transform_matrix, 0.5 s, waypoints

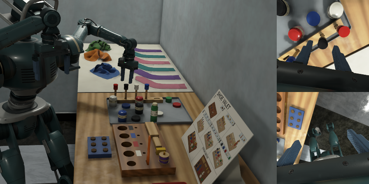R 397 -117 399, 0 0 -100, -10 -100 0, 110. L 155 534 142, 1 -8 -100, -100 -10 0, 47. Base. Camera 1449 -822 859, -61 69 -39, 73 68 5
right matrix: 0.995 -0.097 0.001 0.397 -0.097 -0.995 0.000 -0.117 0.001 0.000 -1.000 0.399; gripper: 0.110
left matrix: 0.098 -0.995 0.008 0.155 -0.992 -0.098 -0.085 0.534 0.085 0.000 -0.996 0.142; gripper: 0.047
base: 0.000 0.000 0.000

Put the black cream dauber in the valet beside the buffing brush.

left matrix: 0.098 -0.995 0.008 0.154 -0.992 -0.098 -0.084 0.535 0.085 0.000 -0.996 0.094
